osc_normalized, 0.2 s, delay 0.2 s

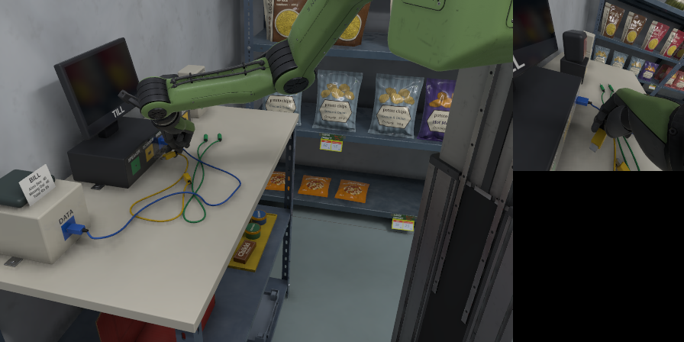R 367 -542 47, 19 -20 -96, -77 -64 -2, 0, tips 1 66 112, 21 46 120, 7 56 125, -10 44 55. Base. Camera 496 444 539, -30 -82 -49, -94 34 0

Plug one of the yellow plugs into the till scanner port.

[-0.031, 0.006, -0.022, -0.029, -0.003, -0.215, 1.00, 0.000, 0.000, 0.000, 0.000, 0.000, 0.000, 0.000, 0.000, 0.000, 0.000, 0.000, 0.000, 0.000, 0.000, 0.000]
